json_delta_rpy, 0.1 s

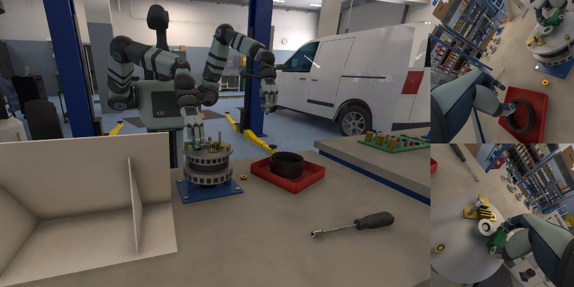R 562 39 162, 2 1 -100, 100 0 2, 34, tips 12 15 104, 20 62 105, 5 61 105, -8 36 47. L 497 310 241, 0 -2 -100, -97 25 -1, 22, tips 12 -15 105, 12 -63 105, 5 -36 62, -8 -34 55. Base. Camera 1185 -105 384, -90 29 -33, 31 95 1

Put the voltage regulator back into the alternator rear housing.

{"right": {"position": {"x": 0.2, "y": 0.0, "z": -1.6}, "grip": 0.24}}
